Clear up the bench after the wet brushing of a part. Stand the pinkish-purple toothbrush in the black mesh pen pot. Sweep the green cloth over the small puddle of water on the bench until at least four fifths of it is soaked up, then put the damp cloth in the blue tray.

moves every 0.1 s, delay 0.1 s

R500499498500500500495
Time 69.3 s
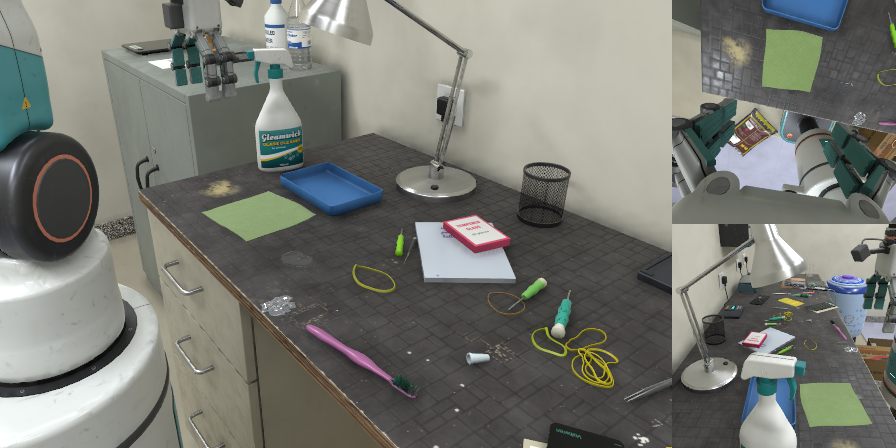C526 R444558492500600500559500419120e421451384

R504501492500502500500
R510505483500506500486
R516510472500510500500
R522514463500512500490
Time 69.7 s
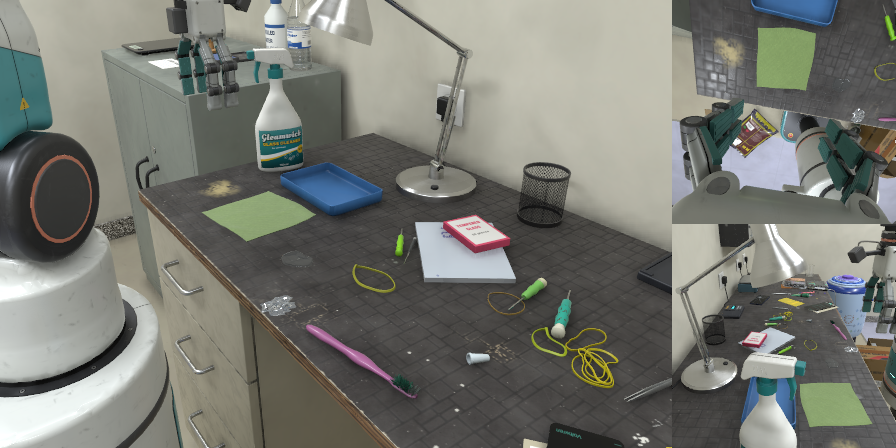C526 R447560488500600500554500416106e421451382

R525515459500514500500
R526516458500515500490
R526516458499515500500
R527516458499516499490
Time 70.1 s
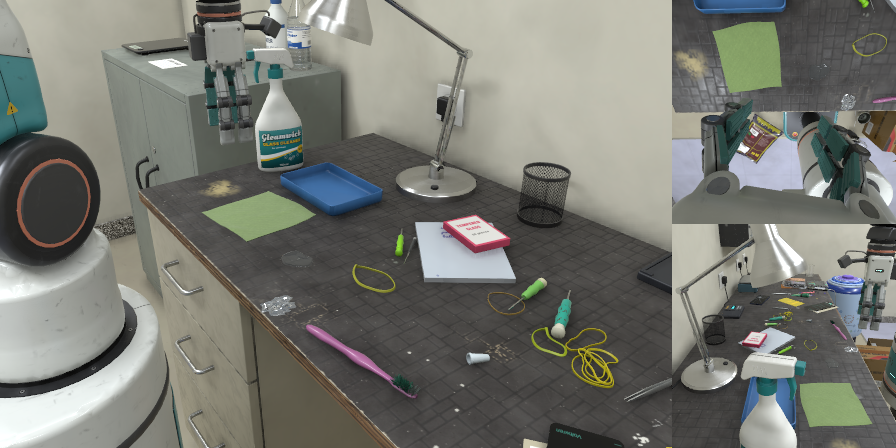C526 R458568470499600500534501406089e418451374

R527516457499516499500
R527516457499516499492
R527516457499516499500
R526517458499516499492
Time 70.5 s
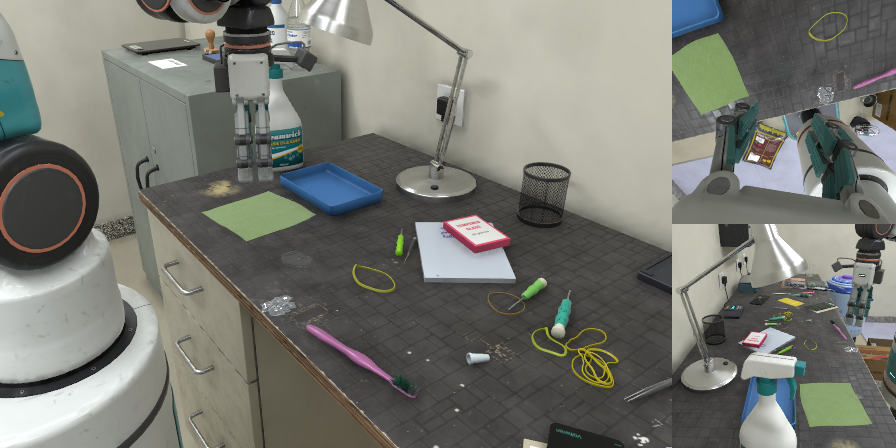C526 R470576452499600500511500401073e414451371

R526517458499517500500
R527516458499517500492
R528516457499517499500
R527516457499518499493
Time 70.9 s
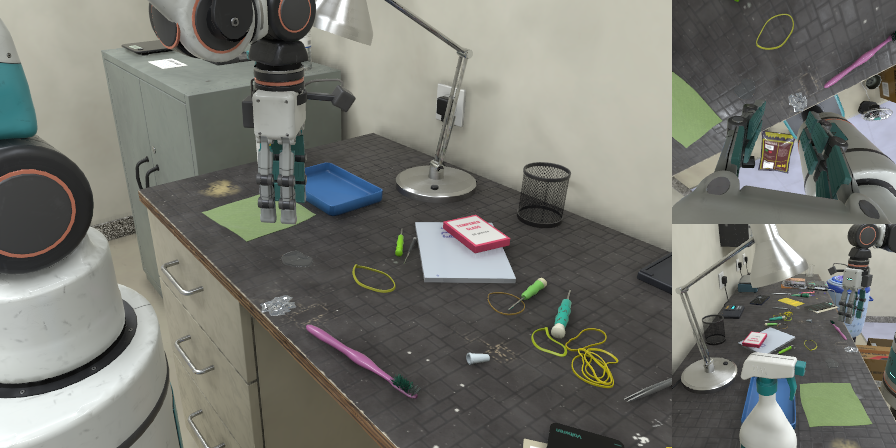C526 R482584434498600500485500401058e414451374

R527516458499518499500
R527516458499517499493
R527516458498518499500
R528517457498518500493
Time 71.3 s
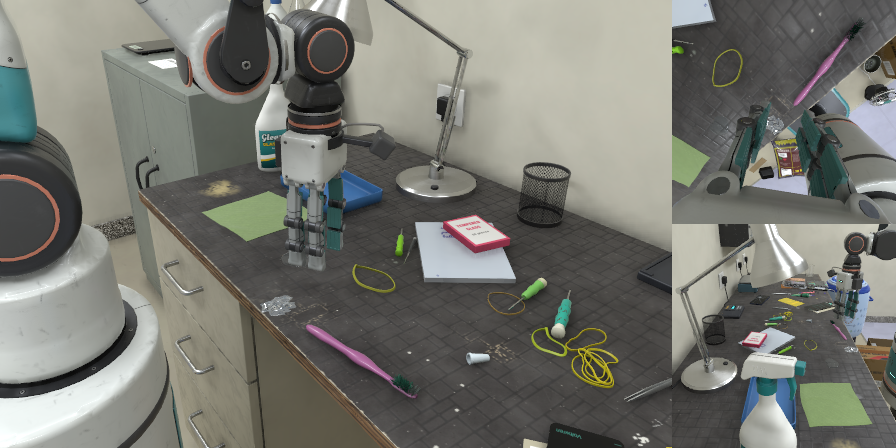C526 R496592414498600501456500410045e423451381

R528516458499518500500
R527516459499518500500
R522513464498515499500
R517510473498511499500
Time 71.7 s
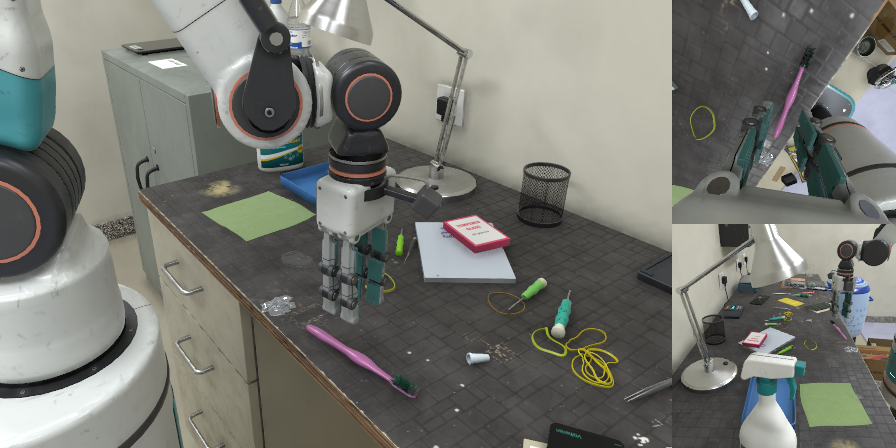C526 R506599399498600501436499423039e435452383

R510505484499507500500
R504501494499503500497
hold
R499499500
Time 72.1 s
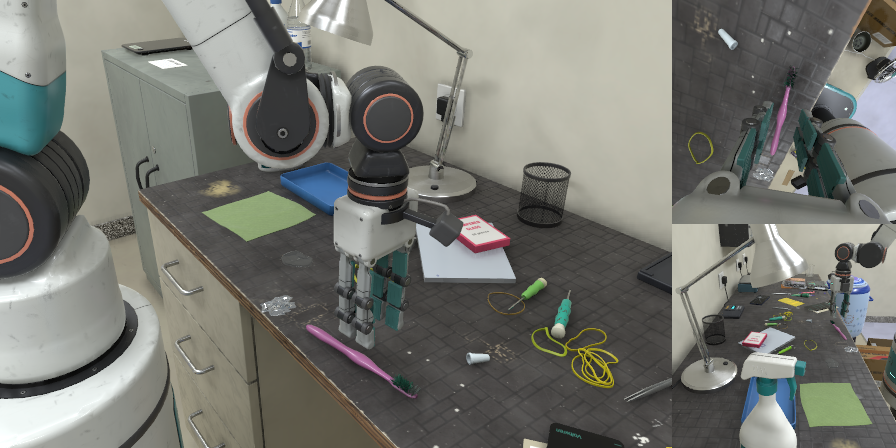C526 R510601393498600500430499429038e442453383

hold
hold
hold
hold
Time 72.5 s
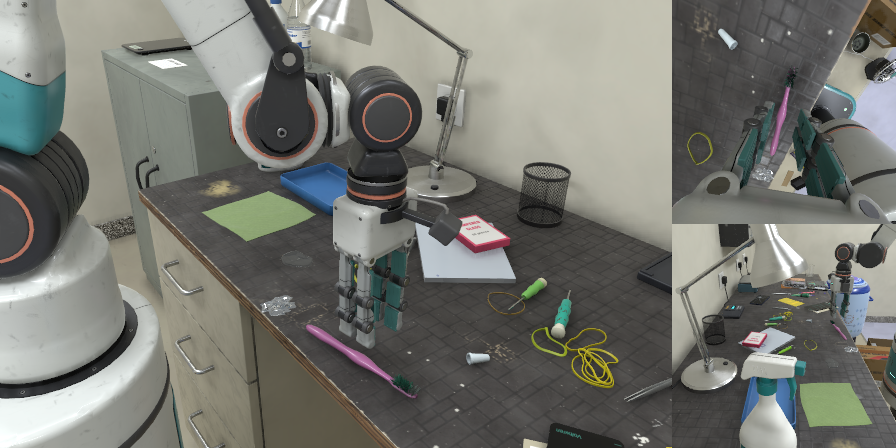C526 R510601393498600500430499429036e442453383

hold
R499498500
hold
hold
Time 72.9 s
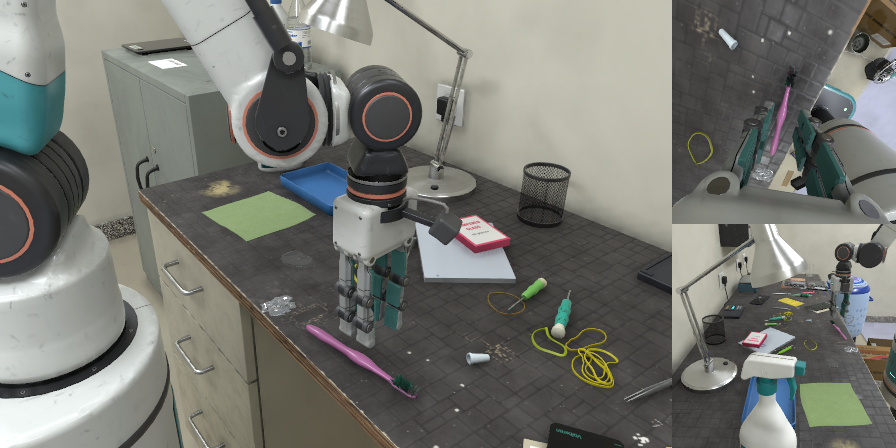C526 R510601393498600500430498429036e441453383

R500500499
R500508499
R500517499500500501500
R500525500
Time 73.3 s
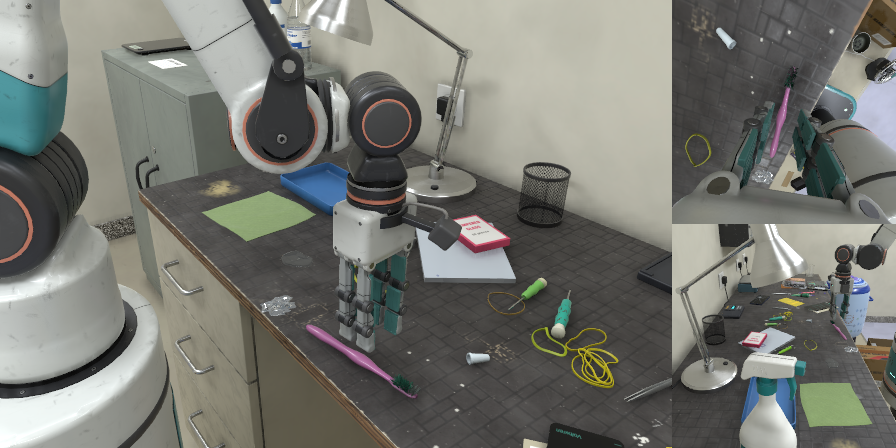C526 R510604393498600500430498429036e444453383

R500528500500500501500
R500524499
R499516499
R498507499
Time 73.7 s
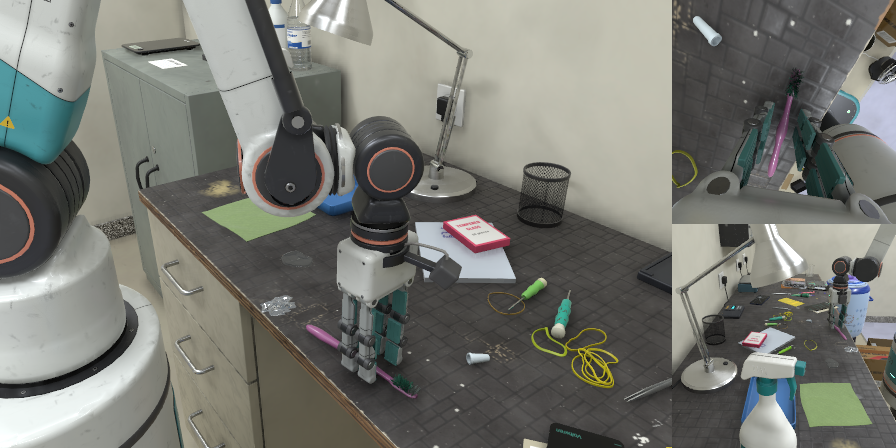C526 R510615393497600500430498429036e460459386

hold
R499500500
R500500500500499501464
hold
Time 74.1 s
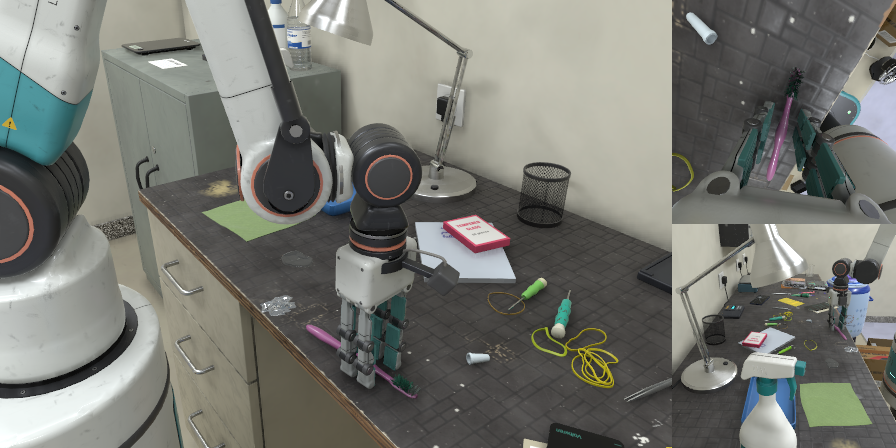C526 R510616393497600500430498429036e463460386

hold
hold
hold
hold
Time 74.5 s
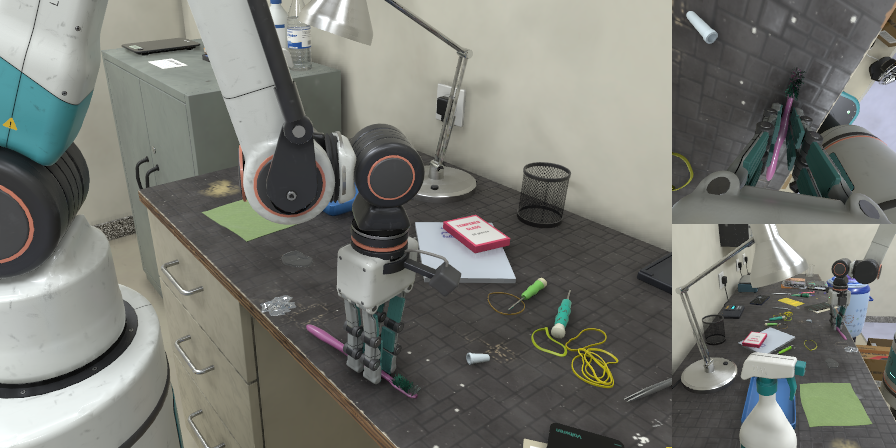C526 R510616393496600500431497428015e463460386

hold
hold
R503487505500498498500
R508474511501495496500
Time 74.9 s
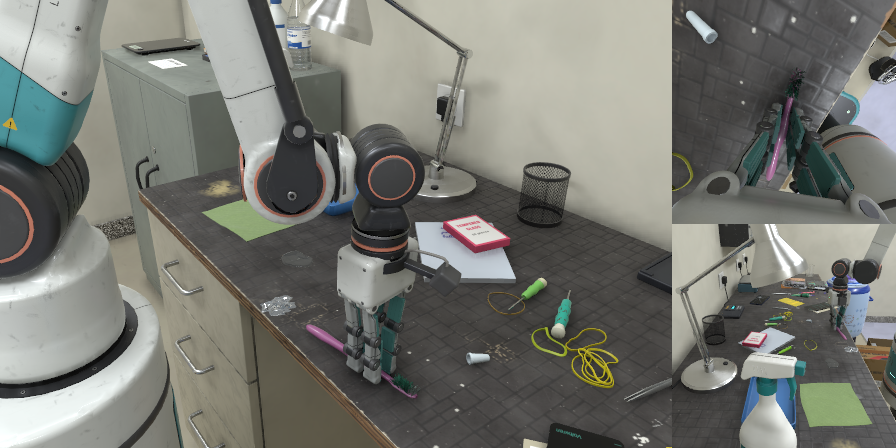C526 R511616393497600500431497428015e463460386

R512464518501492494500
R518459523501490492500
R522462528501487489500
R524469531502486487500
